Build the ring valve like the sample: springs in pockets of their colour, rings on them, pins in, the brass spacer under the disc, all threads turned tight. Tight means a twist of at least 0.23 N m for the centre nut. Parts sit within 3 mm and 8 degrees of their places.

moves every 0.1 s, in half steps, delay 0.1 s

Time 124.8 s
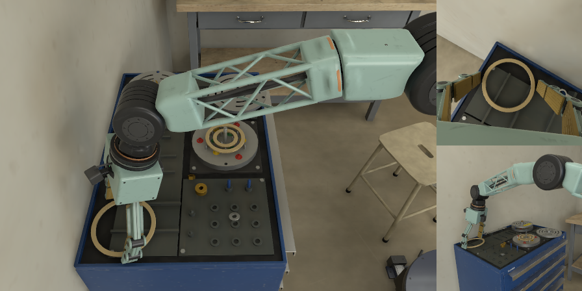C548 R441684351472596492461497592160e581580362

hold
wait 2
R500496500500500500492
R500486500
R500470500
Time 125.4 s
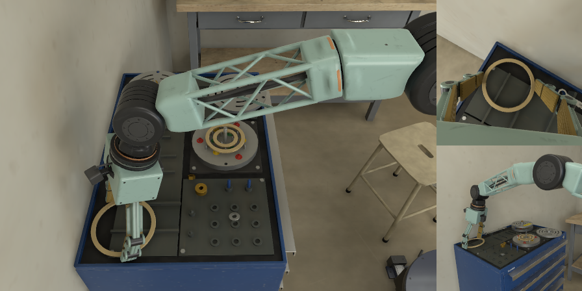C548 R441684351472596492461497592147e581580362

R501452502
R508438508
R517426519
R534432536
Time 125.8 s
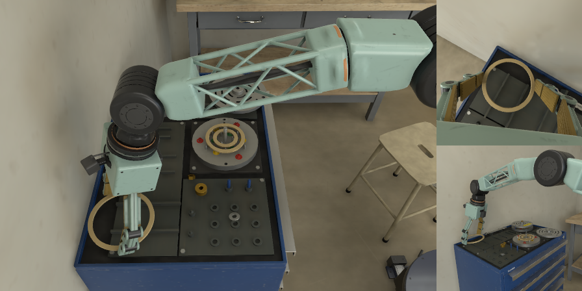C548 R441675352472596492462496592146e582576362

R552450557497502499500
R566472570
R571486579497504499500
R572496581497504499500
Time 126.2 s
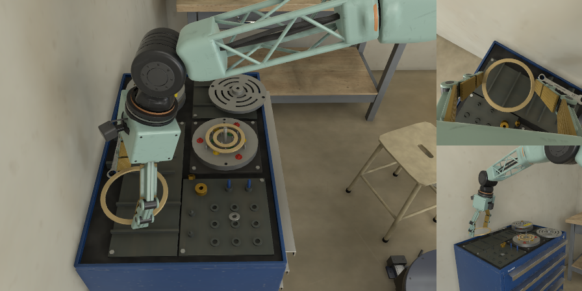C548 R451664363470595491462497593146e591556369

R571500579
R571498579499502498500
R571498579
R574498580499504498500
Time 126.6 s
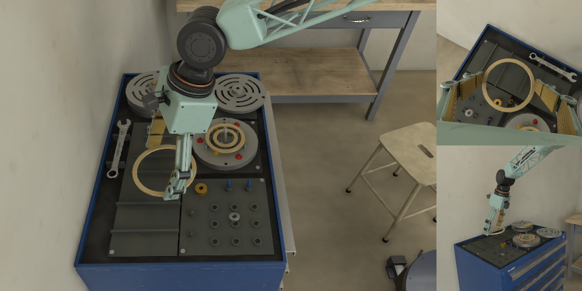C548 R466664379468594490465498594146e602539378

R572500581
R572500581498504496500
R571500579
R571502579499504498500
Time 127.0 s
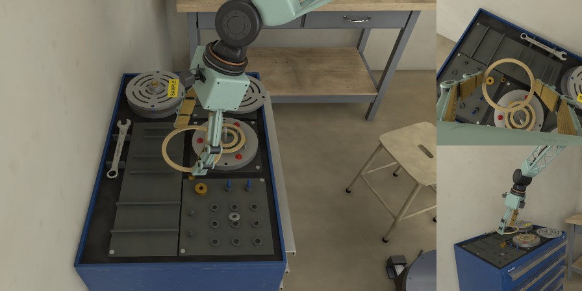C548 R481664396467594490467499594146e612528388

R571504579
R563518569499502498500
R547536552
R526552532501502497500
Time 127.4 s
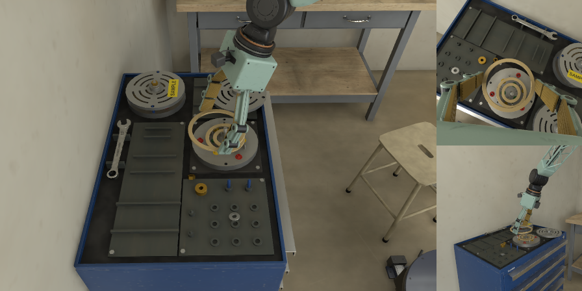C548 R496665412466593489469500595146e620521397

R513554516501502497500
R504540505
R502522499
R502506499
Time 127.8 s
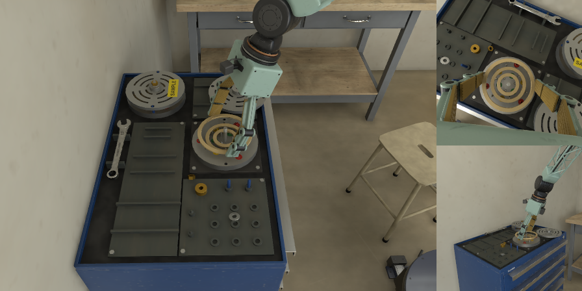C548 R500675417467594489469500595146e618524400

hold
hold
hold
hold
hold
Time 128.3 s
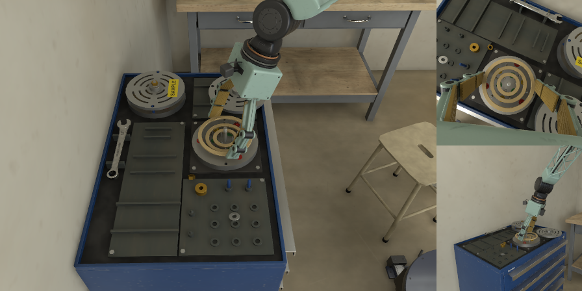C548 R500676417467594490470500595146e618524400

R500506500
R500512500
R500514500
R500512500
hold
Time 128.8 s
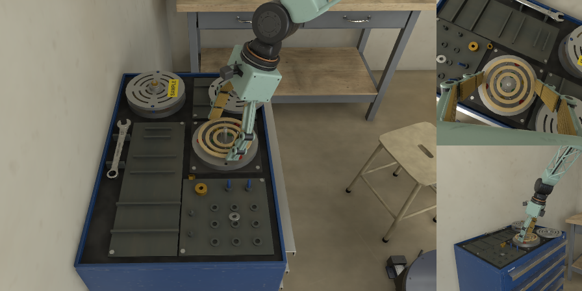C548 R500678417467594490470500595146e617525400

hold
hold
hold
R500500500500500500510
R500500500500500500507
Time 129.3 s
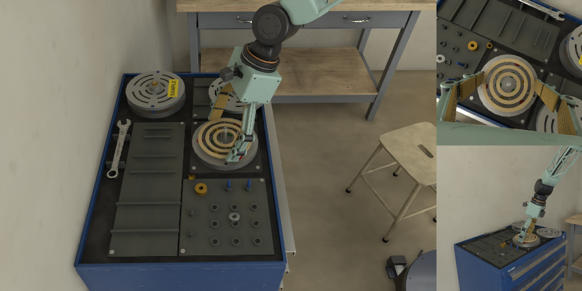C548 R500679417467594490470500595146e617525400

hold
hold
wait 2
R500496500
R502476499
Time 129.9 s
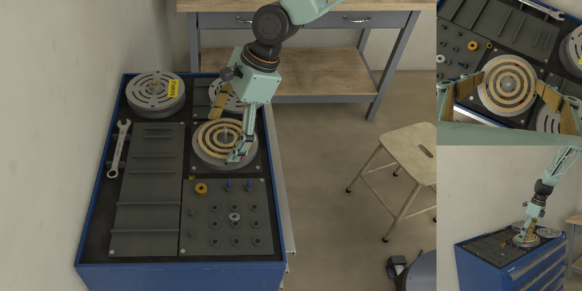C548 R500679417467594490470500595154e617525400

R502452499
R501430497
R500424494
R502424478500500496500
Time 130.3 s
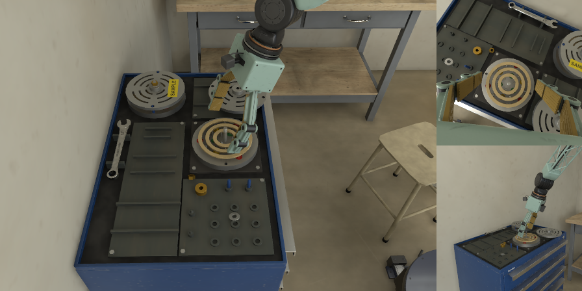C548 R500668416467594490470500595154e620521399

R504430457502500490460
R504452431506500482460
R506472411508500473460
R506490400509500470500
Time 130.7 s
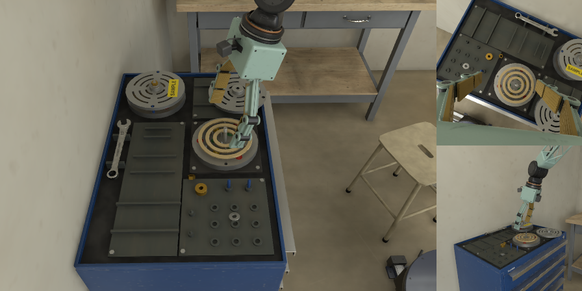C548 R501655406474596492470500595149e624516393

R506502400509502470460
R507516406507502471460
R507530417508500473460
R504548442505500481460
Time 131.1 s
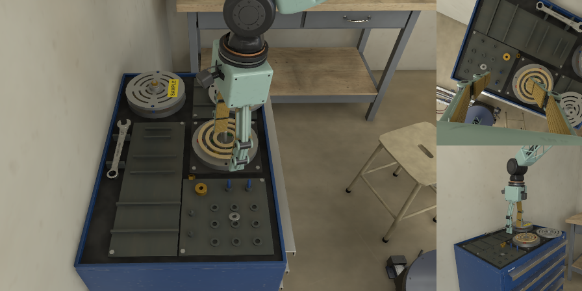C548 R503656386494600499471499596106e616521379

R503558466501500491460
R501558487497500499460
R500552496496498502460
R502530499498500501460
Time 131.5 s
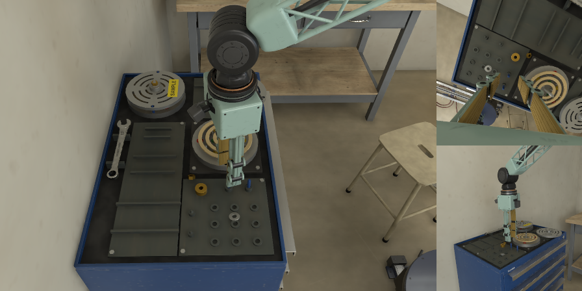C548 R503667380501600501471500596049e609529373

R500512500
hold
hold
hold
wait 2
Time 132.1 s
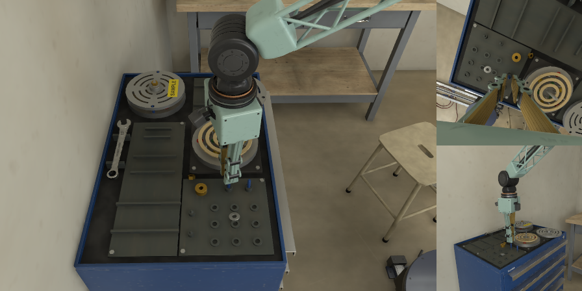C548 R503670379500600500471500596016e608531374

R500514500
R501528502
R501532502
R500520500
hold
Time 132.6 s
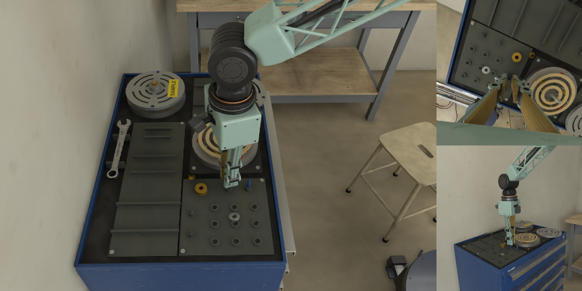C548 R503674380501600500471500596016e606532374

hold
hold
R500500500501500502484
hold
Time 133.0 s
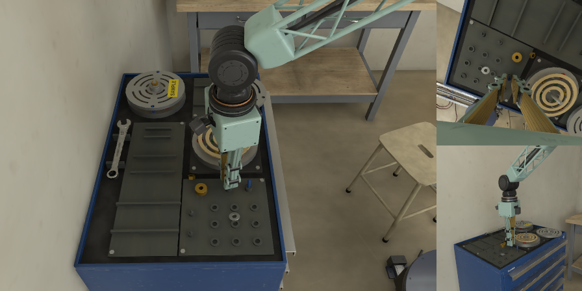C548 R503675380500600500471500596016e606533374

hold
hold
hold
hold
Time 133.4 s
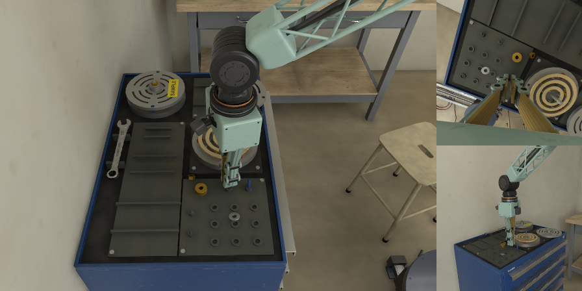C548 R503675380500600500471500596007e606532374

R500492500
R500480500
R500466506
R499456513
R496460538499500498500
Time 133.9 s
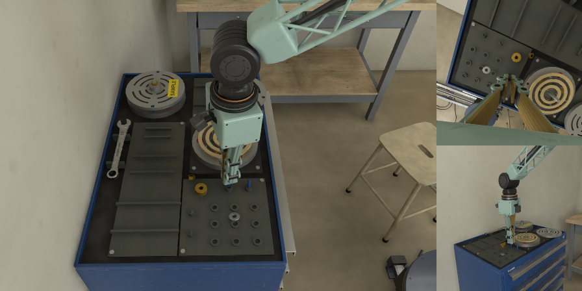C548 R503671380499600501471499596007e608530374

R493476572
R491498584
R494518563
R497522534
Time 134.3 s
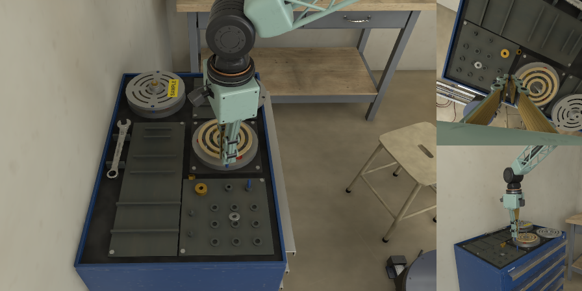C548 R502666392500600500471501596007e608531381

R499514513
R502502504
hold
hold
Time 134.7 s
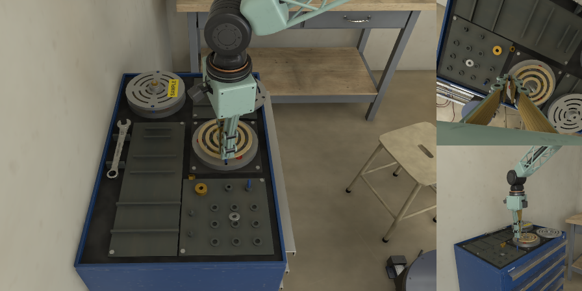C548 R502669396500600500471500596007e607532383

hold
hold
hold
R500508500
R500514500
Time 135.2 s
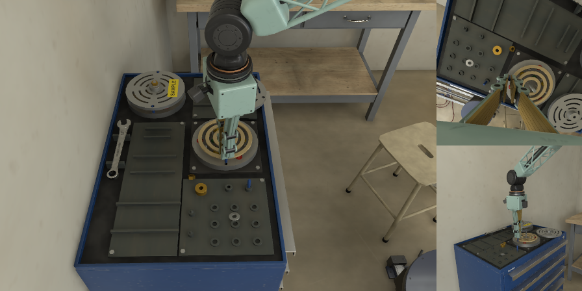C548 R502669396500600500471500596007e607532383

R500518500
R500512500
R500506500
hold
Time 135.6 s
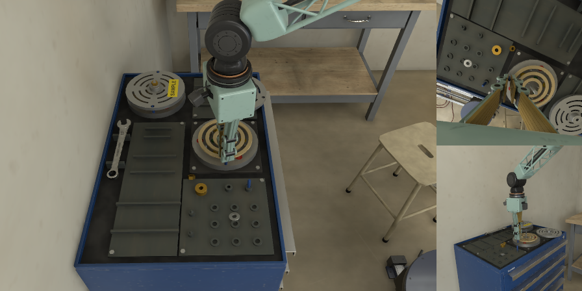C548 R502672396500600500471500596007e606533383

hold
R500508500
R500514500500498500510
R500512500500498500507
R500502500500500500500
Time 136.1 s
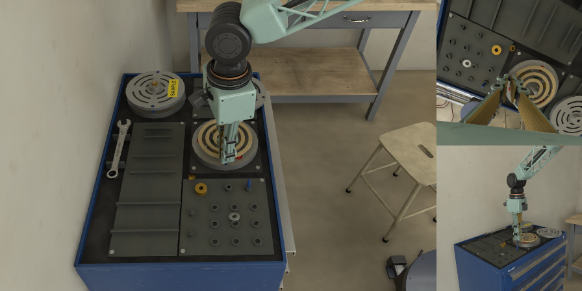C548 R502673396500600500471500596007e606534383

R500500500
hold
hold
R500496500
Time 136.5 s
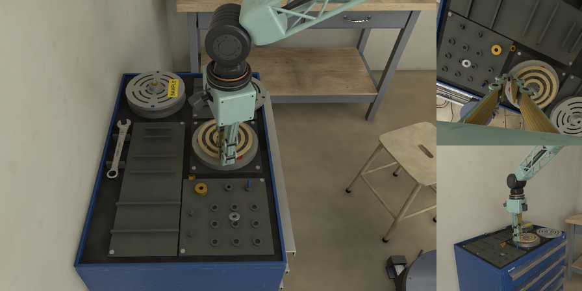C548 R502674396500600500471500596014e606534383

R503476497
R508454492500500500503
R526448470
R545458447
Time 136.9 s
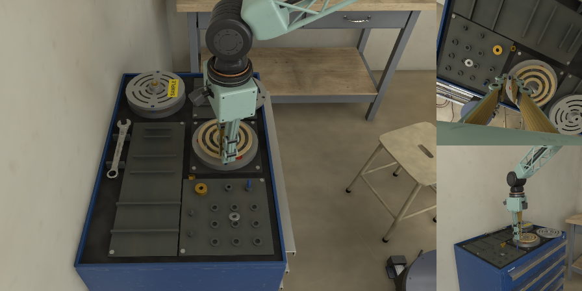C548 R503669396500600500471500596014e608532383

R557482429
R558502431
R540526451
R522536474
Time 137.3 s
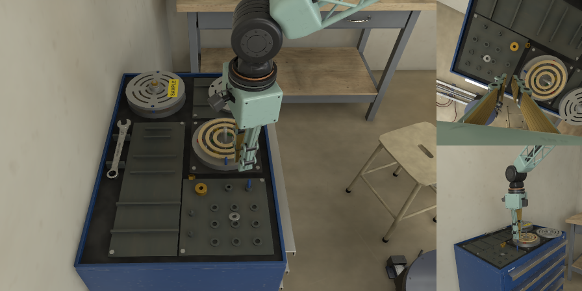C548 R513664383499600501471499596017e616521375

R506528493
R502514499
hold
hold
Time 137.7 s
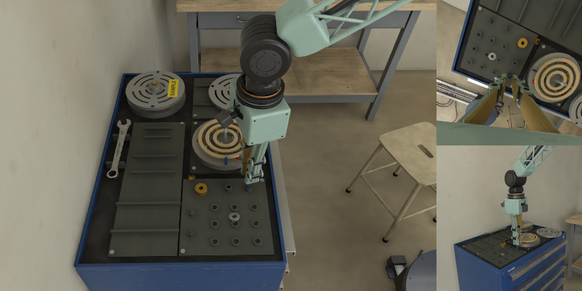C548 R516670380500600501471499596017e616521374

hold
hold
hold
R500516500
R500528500
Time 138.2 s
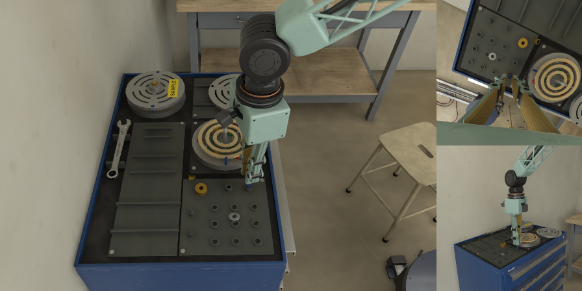C548 R516670380500600500471500596017e615522374

R500530500
R500518500
R500508500
hold
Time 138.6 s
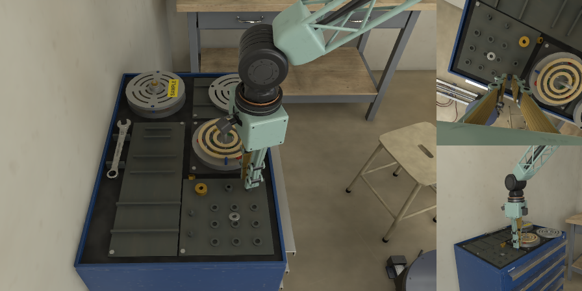C548 R516675380500600500471500596017e613524374

hold
R500498500500502500483
R500500500
hold
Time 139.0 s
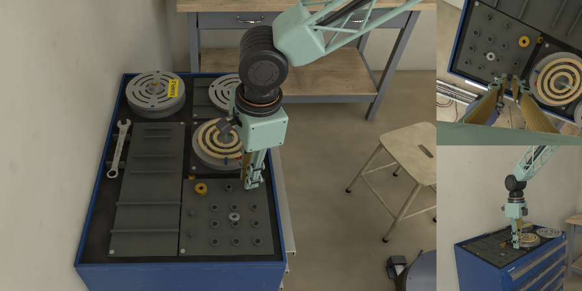C548 R516675380500600500472500596017e613524374

hold
hold
hold
R500498500
R500488500
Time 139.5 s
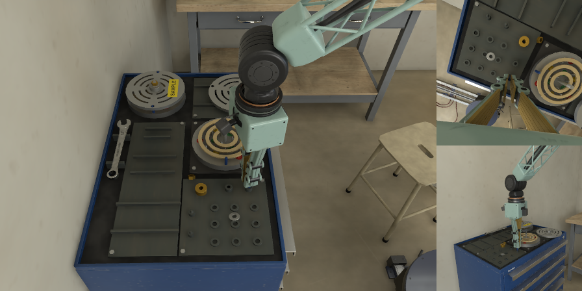C548 R516675380500600500472500596007e613524374

R500474500
R499458503
R498448510
R493442531
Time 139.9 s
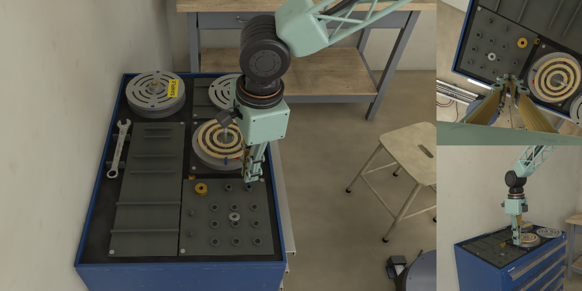C548 R516669380500600500472500596007e615522374

R486446555
R480466582
R474488595
R473502602
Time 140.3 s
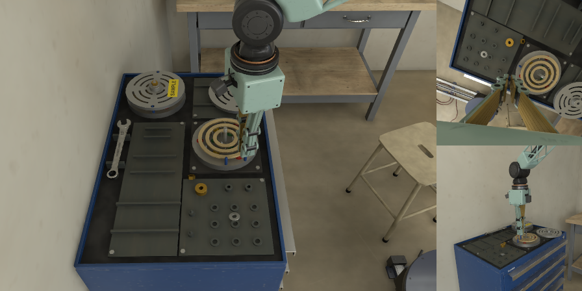C548 R513659393500600500471500596007e617520379

R474502604
R474502604
R473502602
R475502601
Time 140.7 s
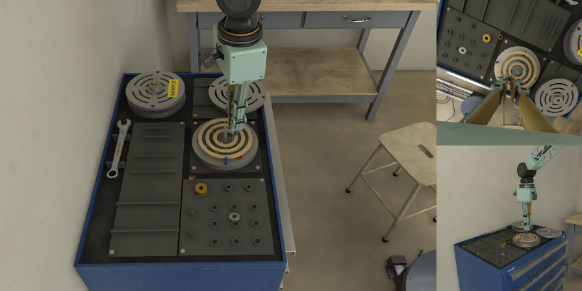C548 R507659414501600499472501596007e613527391

R474504599
R478516587
R481532570
R487544542
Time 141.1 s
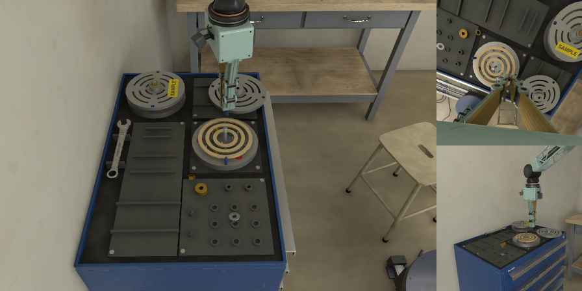C548 R502661434501600499471502596007e609536403

R493544520
R500532504
hold
hold
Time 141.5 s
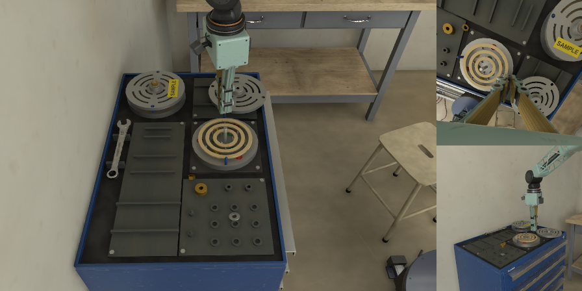C548 R501669438501600500472500596007e606541406

R499500498
hold
hold
hold
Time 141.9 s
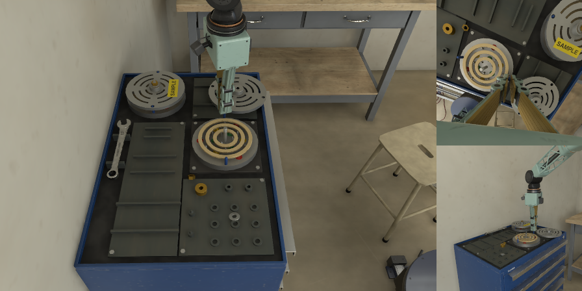C548 R501669438500600500472500596007e606541406

R500506500
R500514500
R500516500
R500512500
R500506500
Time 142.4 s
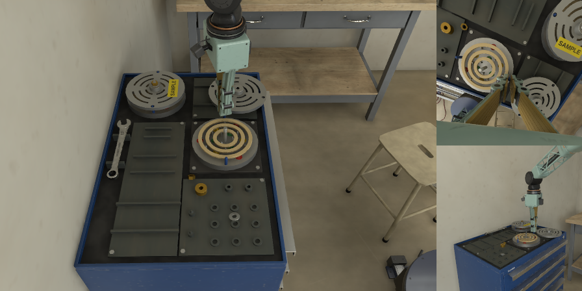C548 R501671438500600500472500596007e605542406

hold
hold
hold
R500506500
R500512500500500500510
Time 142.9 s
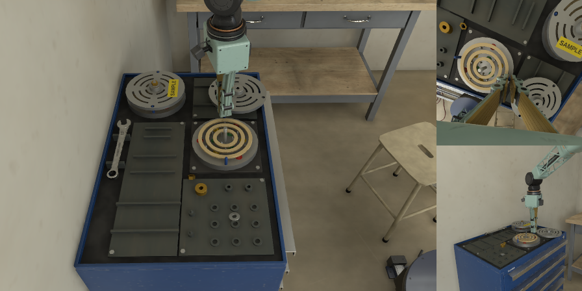C548 R501672438500600500472500596007e605542406

R500512500500500500507
hold
hold
hold
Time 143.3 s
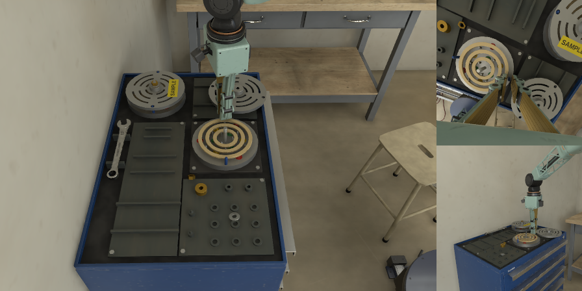C548 R501674438500600500472500596014e605543406

hold
R500496500
R499476498
R499452492
R494434474
